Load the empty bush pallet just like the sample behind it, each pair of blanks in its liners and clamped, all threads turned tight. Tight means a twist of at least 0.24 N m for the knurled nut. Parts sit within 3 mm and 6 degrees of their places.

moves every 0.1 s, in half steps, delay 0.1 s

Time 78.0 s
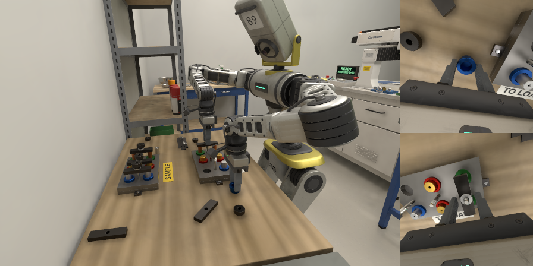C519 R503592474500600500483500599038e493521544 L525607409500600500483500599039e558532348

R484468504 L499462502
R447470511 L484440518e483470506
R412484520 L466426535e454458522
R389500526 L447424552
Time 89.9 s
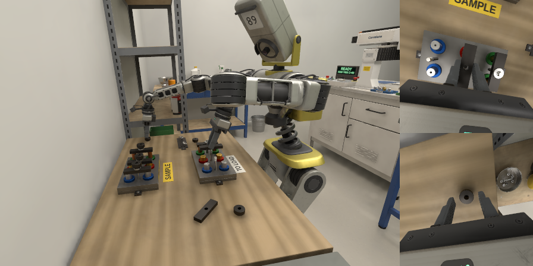C519 R418604537485599497483501599050e496536555 L506588454462592494483500599026e516521388

hold
R500502500 L500500500
R500504498 L500502500
R500506498 L502506501
R500508498 L502508501
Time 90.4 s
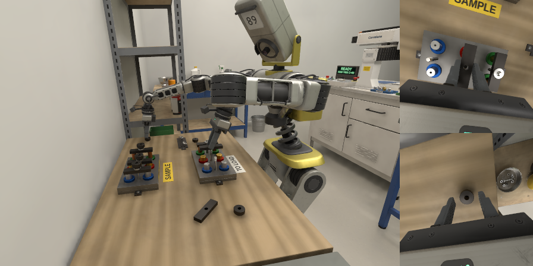C519 R418604537485599497483500599050e496536555 L506589454462592494483500599026e516522388

R500512500 L500510500
R500512500 L500510500
R500512500 L500510500
R500510500 L500508500
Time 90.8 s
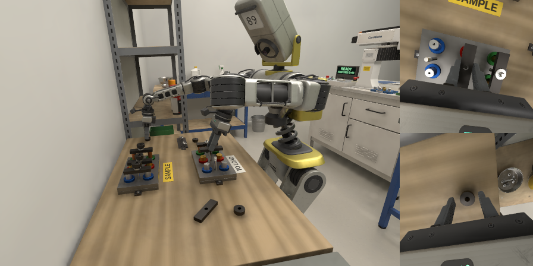C519 R418606537485599497483500599050e496537554 L506591454462592494483500599026e516523389

R502510500 L502510500
R500510500 L502510500
R500510502 L500510500
R500506500 L500510502
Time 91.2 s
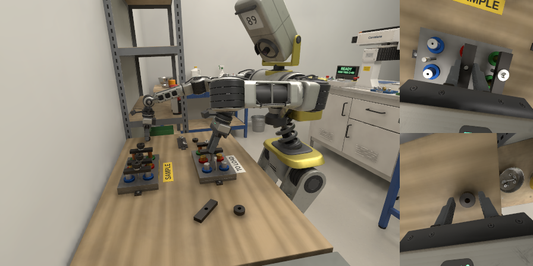C519 R418608537485599497483500599050e496538554 L506593454462592494483500599026e516525389

R500502500500500502460 L500510502
R500502500500500502460 L502510500
R500500500500500500460 L502508500
R500500500500500498490
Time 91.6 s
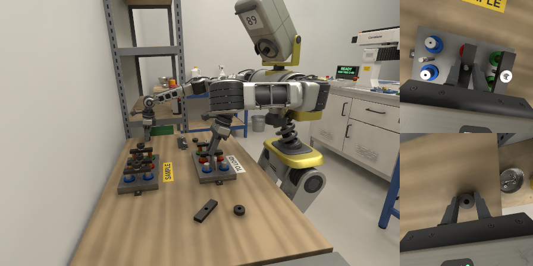C519 R418609537484599497483500599033e496538554 L506596454462592494483500599026e515526389

R500500500500500500490 L500502500500500500512
R500500500500500500490
hold
L500500500
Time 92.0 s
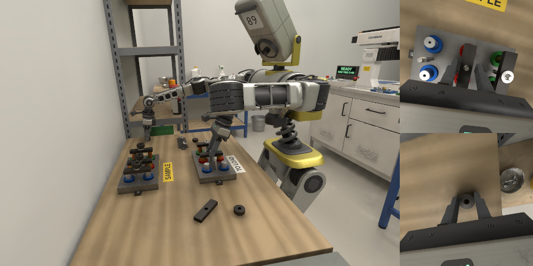C519 R418609537484599497483500599033e496539553 L506596454461592494483500599038e515527389

hold
hold
R507484494 L500480500
R517466487 L500458494500498498500
R542456471 L498444468499494496500
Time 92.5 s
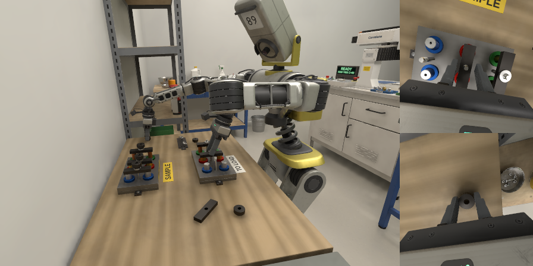C519 R419607536484599497483500599033e496538554 L506594454462592494483500599038e515526389

R568460450 L495442437500488494500e539460434
R585464435 L493464405503476489500e558476411
R593466429 L492494385506464484505e573502397
R599470428 L489518375507454480500e579520404
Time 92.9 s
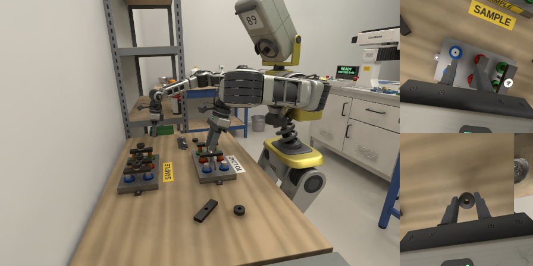C519 R434599525484599497483500599033e501530565 L505584439469595491470500596038e523519376

R599474428 L489526375509450477500e583524413
R599476426 L490532379513448478500e586528425
R599476426 L491536381514450480500e583530438
R599476426 L491540383514454482500e578526451
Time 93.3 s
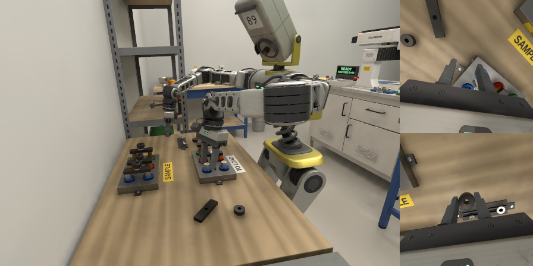C519 R455593510484599497483500599033e504525570 L502590412488599491438499578043e541524357

R598476424 L490540387513458486500
R598476424 L493544399510466491500
R598476424 L493544415507476494500
R599478426e476472444 L496540441503488497500
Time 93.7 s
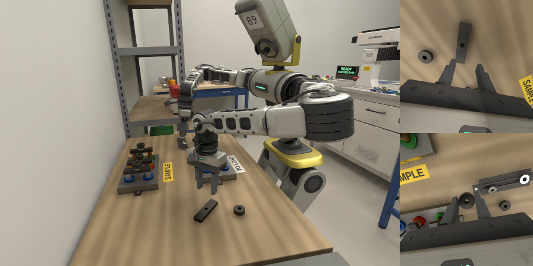C519 R476588494484599497483500599033e502522566 L501599390499600499418500558043e557530348

R597480426e473472435 L496534468502496500500
R589484434 L499520486
R577488444
R558496459
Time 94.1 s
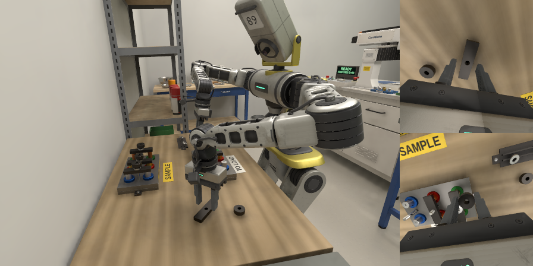C519 R496584479484599497483500599033e497517553 L500605383500600500416500555043e560532347

R536504472500500500500 L499500502
R519506485
hold
hold
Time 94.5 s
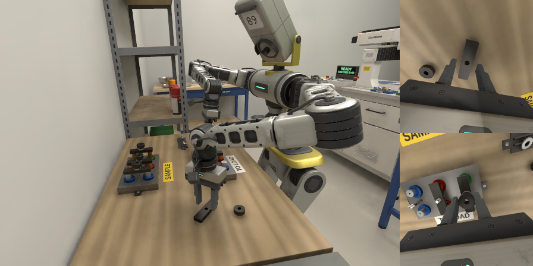C519 R503585474484599497483500599033e494516544 L500605383500600500416500555043e560532347

hold
hold
R500502498 L498504500
R500504498 L499506502
R500506500 L500508502
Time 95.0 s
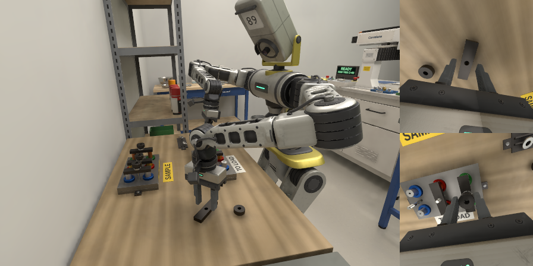C519 R503585474484599497483500599033e494516544 L500606383500600500416500555043e560532347

R500506500 L500510500
R500506500 L500510500
R500506500 L500510500
L500510500
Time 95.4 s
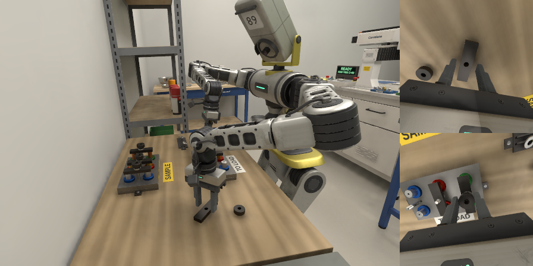C519 R503586474484599497483500599033e494517544 L500608384500600500416500555043e559533347

L500510500
L500510500
L500510500
R501500498
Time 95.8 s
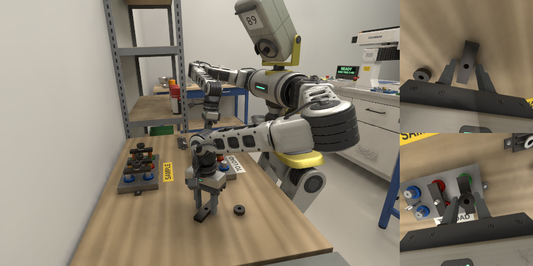C519 R503587474484599497483500599033e494517544 L500610384500600500416500555043e559534347

hold
L502502500500500500460
L501502498500500500460
L500500498500500500460
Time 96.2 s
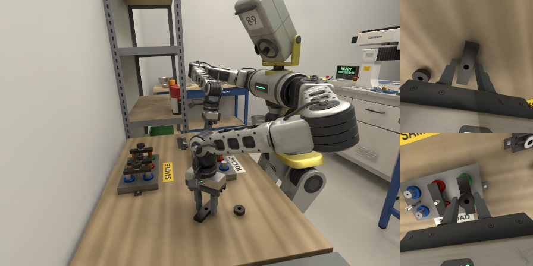C519 R503587474484599497483500599033e494517544 L500611384500600500416500555027e559534347

hold
L500500500
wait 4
R502502500504456491510
R504502499508410483509
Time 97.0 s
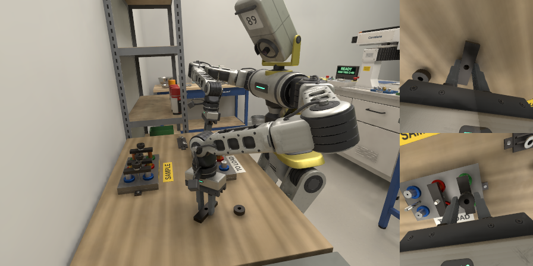C519 R503587474485599497480500598037e494517544 L500611384500600500416500555026e559534347

R504502501510392481500
R504502501513390484500e497504497
R502500500510390491500
R500500500503390497500
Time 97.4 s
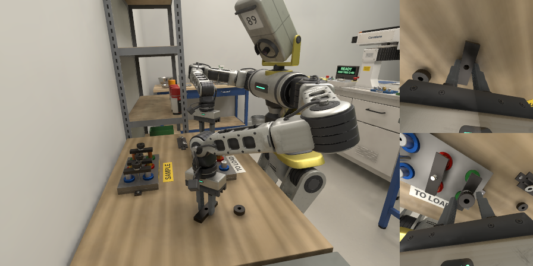C519 R504587474499600499416500554042e494519545 L500611384500600500416500555026e559534347

R500500500500390500500
R500500502500390500500
R500500500500390500500
R500500500500390500500e500500500
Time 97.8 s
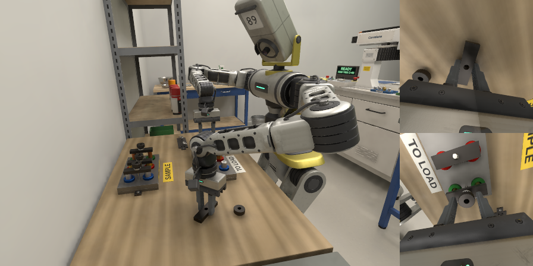C519 R504587474500600500403500477042e493521545 L500611384500600500416500555026e559534347

R500500500500390500500
R500500500500390500500
R500500500500392500500
R500500500500392500500
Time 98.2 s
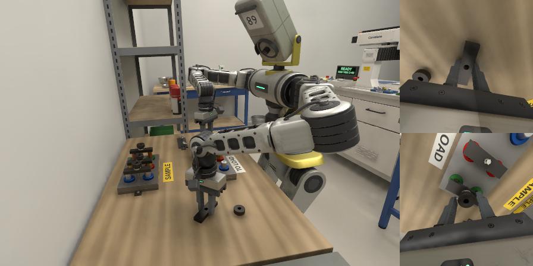C519 R504587474500600500450500413042e493522545 L500611383500600500416500555026e559534347

R500500500500390500500e500500500
R500500500500390500500
R500500500500390500500
R500500500500390500500
